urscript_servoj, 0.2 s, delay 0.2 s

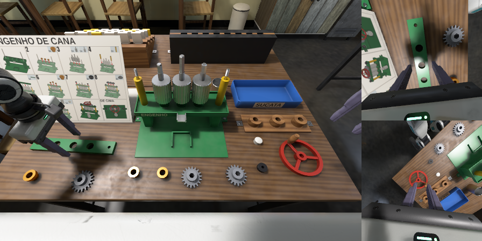R joints 138 80 -118 122 -73 102 -89, 334 -365 233, 0 0 -100, 76 64 0, 33. L joints 106 74 -125 113 86 -71 125, 383 377 31, 0 0 -100, -100 6 0, 69. Torso joints 331. Base. Head 0 55. Camera 142 0 509, 57 0 -82, 0 -100 0
servoj([2.4145, 1.4032, -2.0659, 2.1283, -1.2754, 1.7889, -1.5479]) # right
rq_move(189) # right
servoj([1.8463, 1.2928, -2.1784, 1.9721, 1.5038, -1.2307, 2.1812]) # left
rq_move(117) # left
set_torso([0.331])
set_base([0.000, 0.000, 0.0000])
set_head([0.0004, 0.9605])

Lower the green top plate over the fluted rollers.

servoj([1.8078, 1.2779, -2.1876, 1.9592, 1.4800, -1.1895, 2.1909]) # left
set_base([0.000, 0.000, -0.0002])
